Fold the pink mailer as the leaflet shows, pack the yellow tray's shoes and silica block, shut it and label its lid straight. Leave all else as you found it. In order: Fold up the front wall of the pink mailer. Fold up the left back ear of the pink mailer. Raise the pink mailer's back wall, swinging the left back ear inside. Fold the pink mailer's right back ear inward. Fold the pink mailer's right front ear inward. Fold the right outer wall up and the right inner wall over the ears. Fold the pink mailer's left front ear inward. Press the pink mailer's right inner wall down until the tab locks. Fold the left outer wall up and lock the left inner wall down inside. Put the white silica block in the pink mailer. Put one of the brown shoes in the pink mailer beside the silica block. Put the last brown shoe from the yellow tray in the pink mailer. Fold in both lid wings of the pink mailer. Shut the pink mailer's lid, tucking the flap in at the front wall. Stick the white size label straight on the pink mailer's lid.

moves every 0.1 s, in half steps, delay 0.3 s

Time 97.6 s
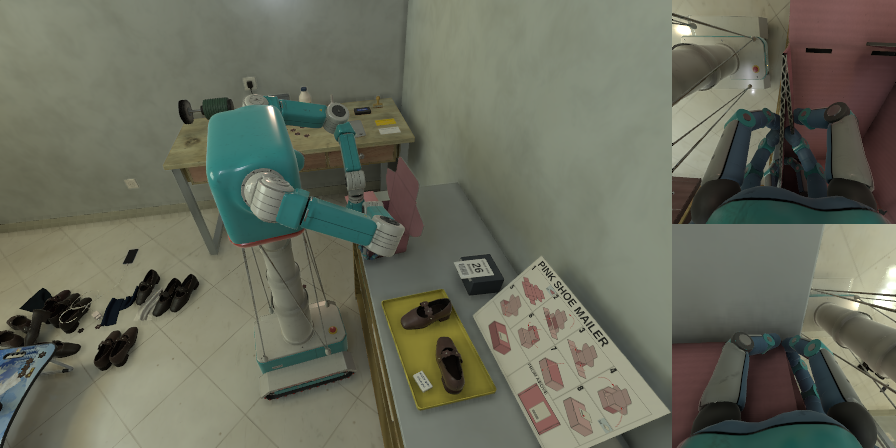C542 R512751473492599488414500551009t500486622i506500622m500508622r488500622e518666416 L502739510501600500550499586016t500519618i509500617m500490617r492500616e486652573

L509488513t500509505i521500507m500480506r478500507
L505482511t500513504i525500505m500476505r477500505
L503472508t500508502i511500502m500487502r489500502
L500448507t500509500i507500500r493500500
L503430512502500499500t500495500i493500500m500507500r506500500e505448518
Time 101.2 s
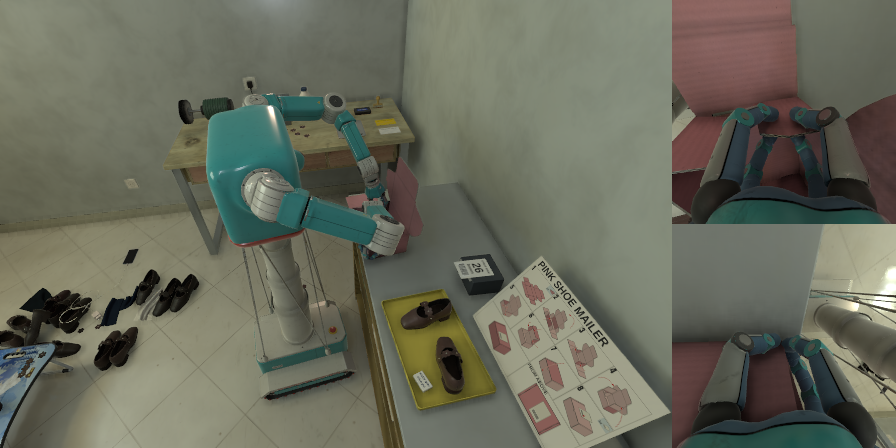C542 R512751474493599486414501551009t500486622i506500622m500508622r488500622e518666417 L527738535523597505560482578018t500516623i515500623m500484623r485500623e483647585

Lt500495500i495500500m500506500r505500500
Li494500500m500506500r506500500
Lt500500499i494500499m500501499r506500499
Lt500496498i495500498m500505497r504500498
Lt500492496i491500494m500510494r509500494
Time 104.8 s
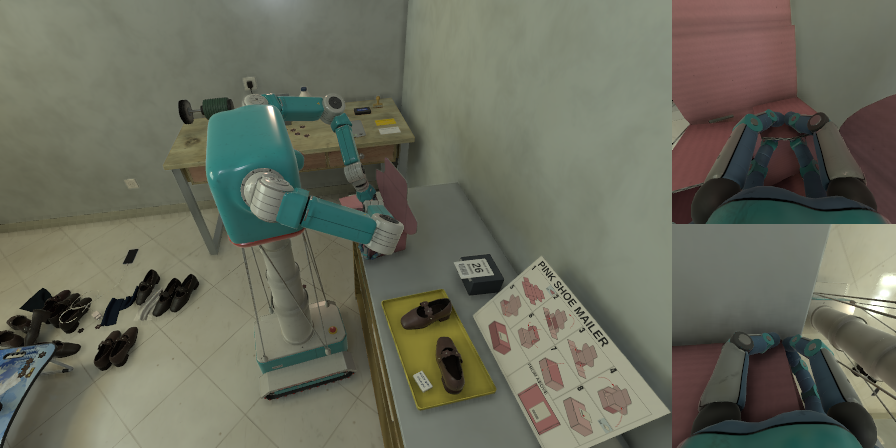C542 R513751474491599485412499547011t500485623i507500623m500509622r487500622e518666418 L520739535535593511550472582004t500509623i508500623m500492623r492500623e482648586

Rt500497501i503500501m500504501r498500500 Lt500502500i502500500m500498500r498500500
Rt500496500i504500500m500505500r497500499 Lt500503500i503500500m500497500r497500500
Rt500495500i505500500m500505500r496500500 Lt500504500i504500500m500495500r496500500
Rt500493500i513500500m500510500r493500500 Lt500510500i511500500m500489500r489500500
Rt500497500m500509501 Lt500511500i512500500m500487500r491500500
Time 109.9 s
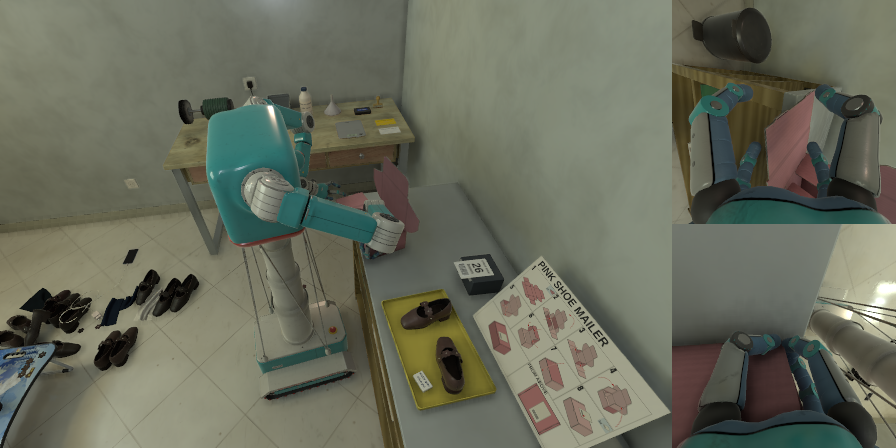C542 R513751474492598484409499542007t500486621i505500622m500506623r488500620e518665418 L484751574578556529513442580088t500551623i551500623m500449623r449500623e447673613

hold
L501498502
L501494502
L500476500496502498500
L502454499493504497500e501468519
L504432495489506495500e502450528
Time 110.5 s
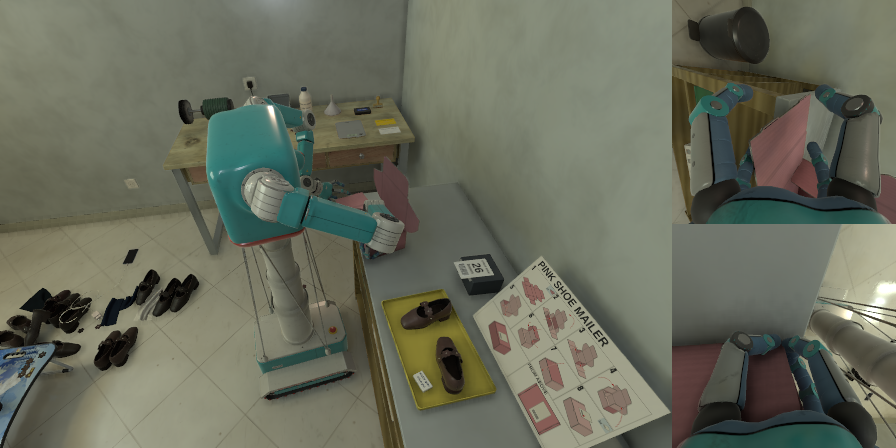C542 R513751474492598484409499542007t500486621i505500622m500506623r488500620e518665418 L486751575577556529513442580088t500551623i551500623m500449623r449500623e447672613

L507416488487508494500e499440532
L512412478482510495500e497440528
L515416468481510496500m500501500e503444519
L522420457483510499500e512450511
L527430446483508504500
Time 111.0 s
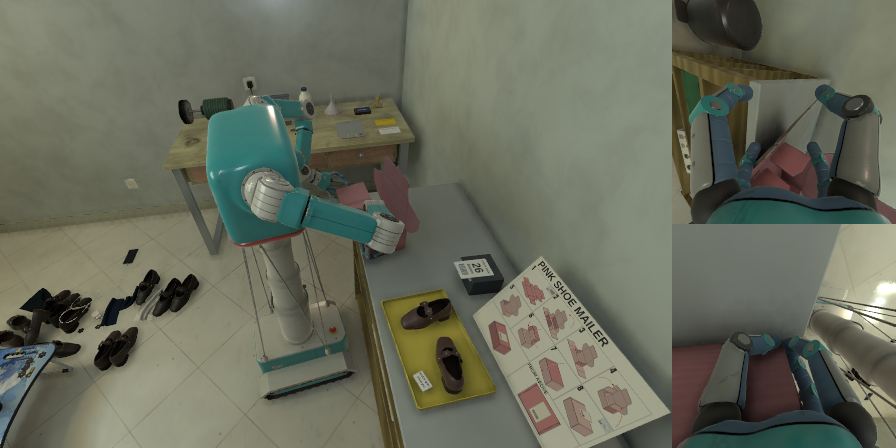C542 R513751474492598484409499542007t500486621i505500622m500506623r488500620e518665418 L487733572581556518516450585089t500551623i551500623m500449623r449500623e447659620

L531442439482508509500
L535450434483508514500m500501500
L537462432484506520500m500501500
L537474432485506524500e557462467
L536486438485508529500
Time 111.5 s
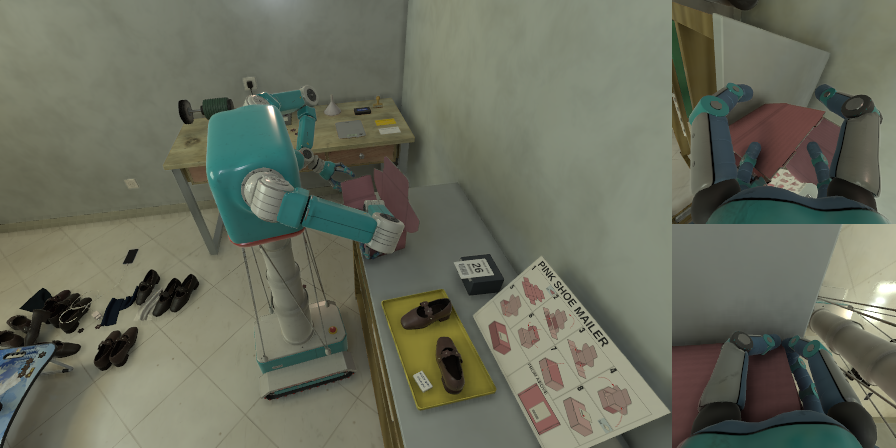C542 R513751474492598484409499542007t500486621i505500622m500506623r488500620e518665418 L495715555577563501526467591088t500551623i551500623m500450623r449500623e453648619

L532496447486508533500
L530504454483508535500
L527508461483508535500m500499500
L525514465482508534500
L522518468480508532500m500498500
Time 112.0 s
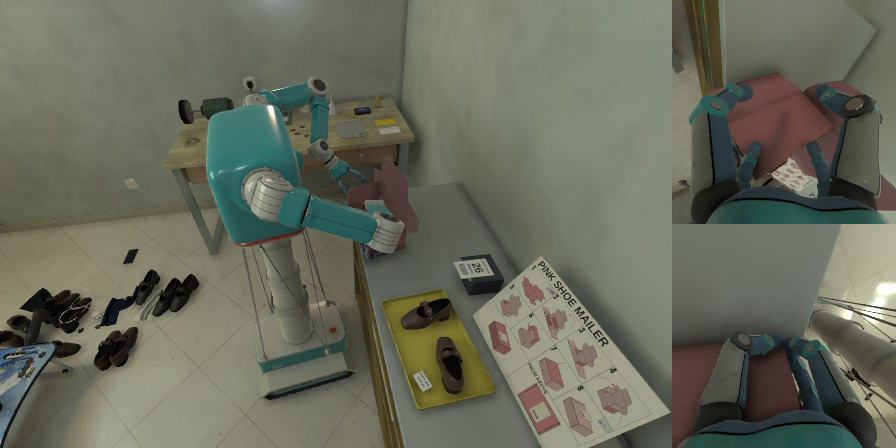C542 R513751474492598484409499542007t500486621i505500622m500506623r488500620e518665418 L502714541559580488538487592087t500551623i551500623m500451623r449500623e466638612

L521524470480508532500
L520528472480508532500t500499500i499500500m500499500r501500500
L517534475480508532500m500498500
L517538479482506531500m500497500
L515538483497504524500
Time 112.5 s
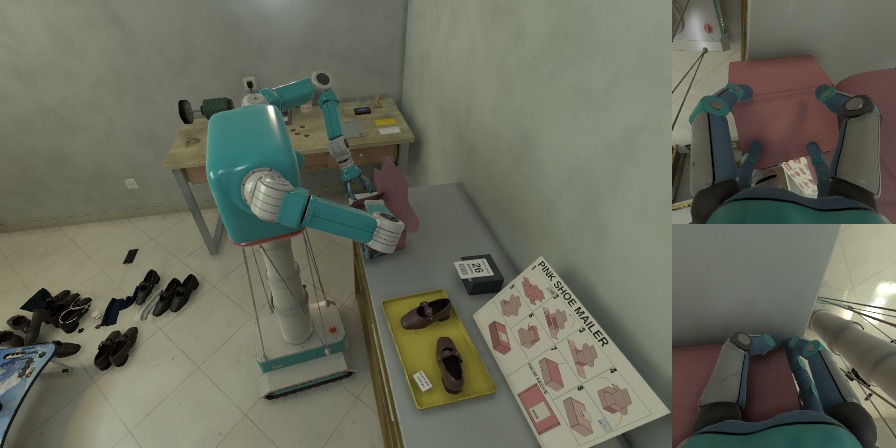C542 R513751474492598484409499542007t500486621i505500622m500506623r488500620e518665418 L507720532531590469545515588086t500551623i551500623m500452623r449500623e472631606

L514536486517502518500m500499500
L509536489530500516500t500496500i493500500m500508500r506500500
L510532493535498513500t500489500i484500499m500518499r515500499
L507528496531498511500t500480497i471500495m500531494r529500495e531506431
L506524498524500511500t500471492i460500486m500541485r540500486
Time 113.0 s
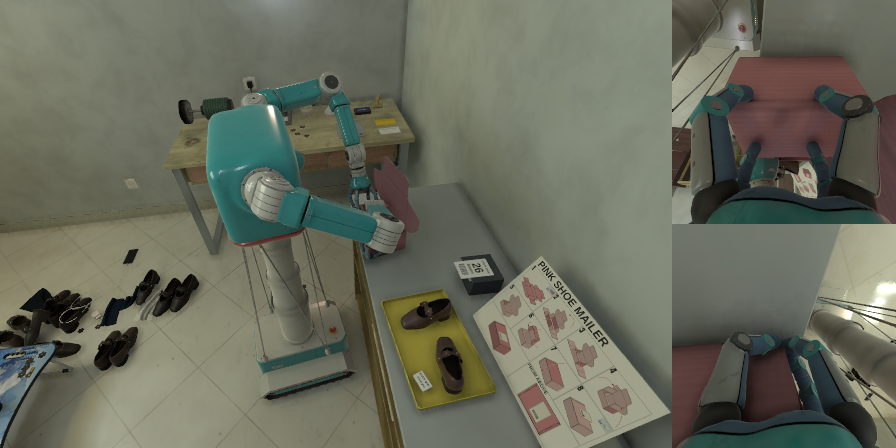C542 R513751474492598484409499542007t500486621i505500622m500506623r488500620e518665418 L510730528510596472543521588086t500550623i549500623m500451623r450500623e482630591

L508524497517500508500t500474492i461500485m500534486r534500487
L507528496512500504500t500485496i475500493m500512496r513500496
L508524490508500502500t500504501i498500500m500490505r491500504
L506524487504500502500t500507504i505500503m500487508r487500507
L505522489501500502500t500508503i506500503m500487506r487500506
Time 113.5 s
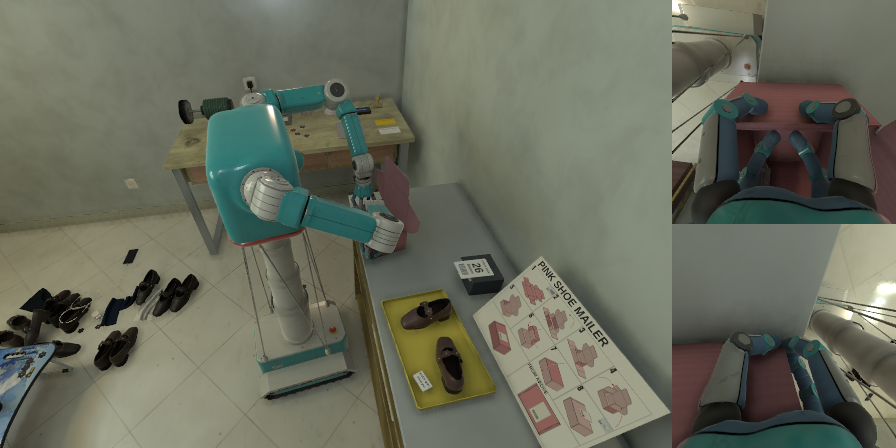C542 R513751474492598484409499542007t500486621i505500622m500506623r488500620e518665418 L511737530502600495542503591027t500528619i530500620m500488613r486500614e487632579

L501518494501500502500t500504502
L499514498t500503500i502500501m500495501r495500501
L498514501500498500500t500500501i499500500m500498500r498500500
L498516504503498501500t500499500r499500500
L498518504i500500501m500496503r497500502
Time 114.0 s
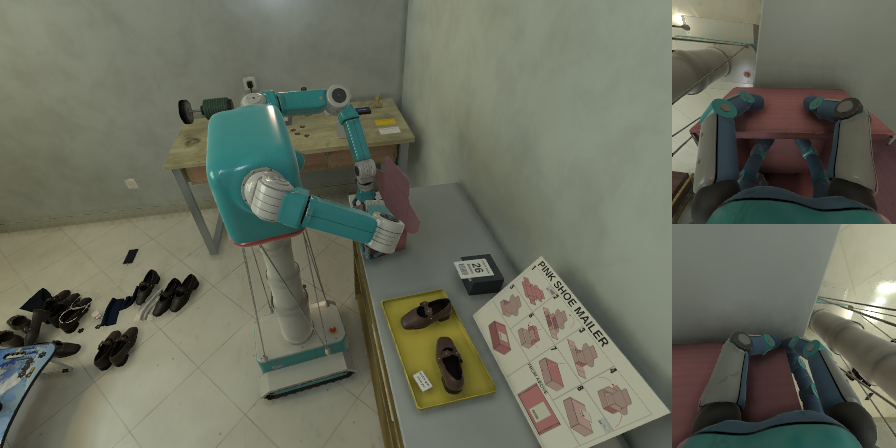C542 R513751474492598484409499542007t500486621i505500622m500506623r488500620e518665418 L512740529500600498542502591050t500537623i537500623m500473620r472500621e488635575

L498514504t500495499i491500499m500504501r506500500
L499508506
L499504506m500506499
L501504504t500495499i491500498m500508498r510500498
L501504504t500494499i490500498m500509498r510500498
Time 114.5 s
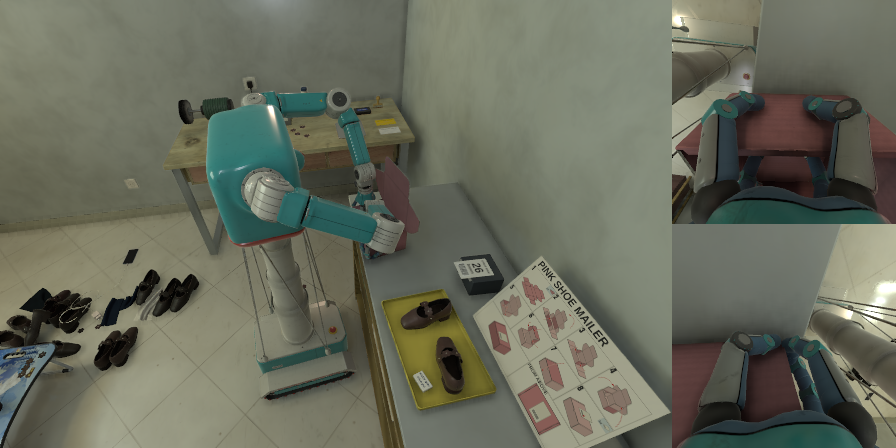C542 R513751474492598484409499542007t500486621i505500622m500506623r488500620e518665418 L512744530500600500542500591046t500533622i533500623m500473622r472500622e488638574

L499506506t500493499i489500497m500510497r511500497
L499506506t500493499i488500497m500510497r511500497
L498510508503500501500t500494498i488500496m500511496r512500496
L498512508t500493498i487500496m500512496r514500495
L498514508t500493497i486500495m500513495
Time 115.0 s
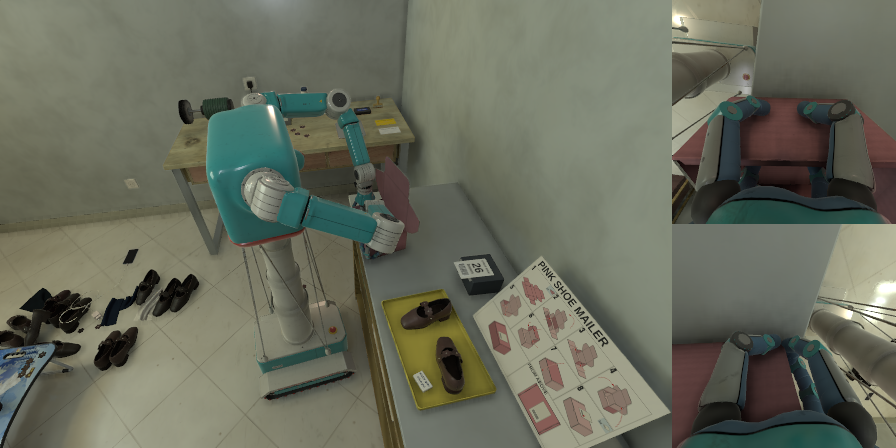C542 R513751474492598484409499542007t500486621i505500622m500506623r488500620e518665418 L511745530500600499542501591036t500527622i528500622m500478621r476500621e488639575

L499514510501500502500t500492497i485500495m500514494r515500494
L499516510t500491497i484500494m500514494
L501520512t500491497i483500494m500516493r517500493
L500524514t500490496i482500493m500517492r518500492
L500526514t500489496i480500493m500518492r519500492
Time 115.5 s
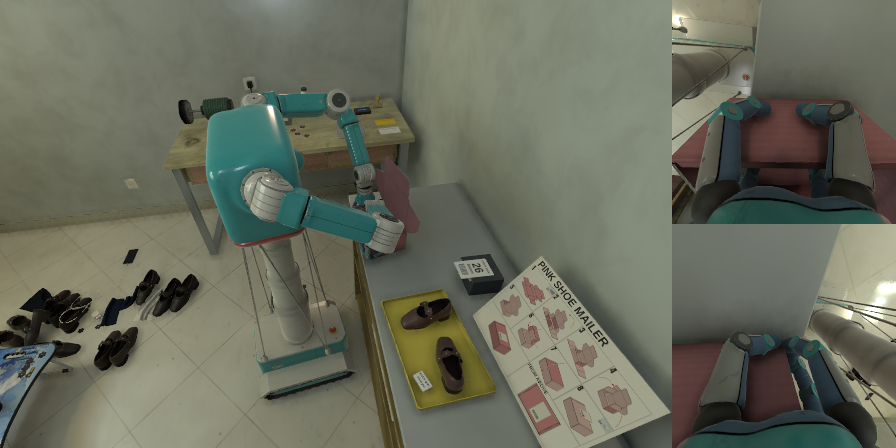C542 R513751474492598484409499542007t500486621i505500622m500506623r488500620e518665419 L511745530500600499542501591034t500526621i527500621m500479621r478500621e488639575

L501528516t500488496i479500492m500519491r520500491
Lt500488496i478500492m500520491r520500491
Lt500487495i477500490m500520490r521500490
Lm500519490
Li481500491m500516491r517500492
